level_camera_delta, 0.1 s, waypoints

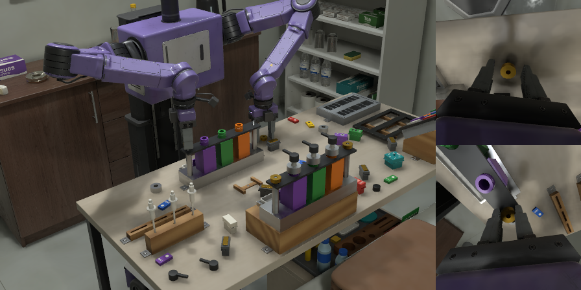R -128 771 1464, 0 100 0, 21 0 -98, 26. L 125 911 1753, 0 100 0, 93 0 38, 50. Base. Camera 926, -2 47 88, 100 5 0

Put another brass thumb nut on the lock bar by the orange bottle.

R500499500500500500490 L499499500500502500450 B500500500
